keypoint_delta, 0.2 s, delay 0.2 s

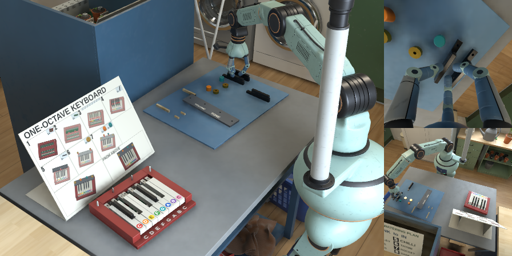R 201 1092 1924, 0 100 0, 65 0 76, 22, tips 0 -19 147, 17 10 146, -17 10 147. Base. Camera 1140, 1 59 81, 100 -1 0

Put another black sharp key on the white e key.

R500500500507500507493500492t500505500i496498500m504497500 B500500500
